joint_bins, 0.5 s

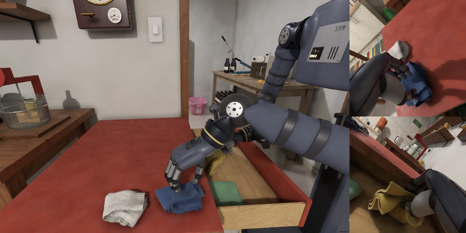R joints 1 22 -59 98 -69 -56 94, 449 -56 765, 64 1 -77, 77 2 64, 9, tips 16 34 124, 22 58 126, 4 58 125, -12 52 121, -27 53 109. L joints 31 32 -37 96 22 -72 36, 595 212 856, 1 0 -100, -100 0 -1, 29, tips 15 -25 124, 21 -69 125, 4 -69 125, -12 -69 122, -27 -71 109. Torso joints 733. Base. Camera 625 548 1161, -1 -94 -35, -100 2 -3

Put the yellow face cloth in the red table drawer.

116 132 130 147 156 122 100 1 128 128 128 128 128 128 128 128 128 128 128 128 128 128 128 128 128 128 128 128 128 128 77 128 128 128 128 128 128 128 128 128 128 128 128 128 128 128 128 128 128 128
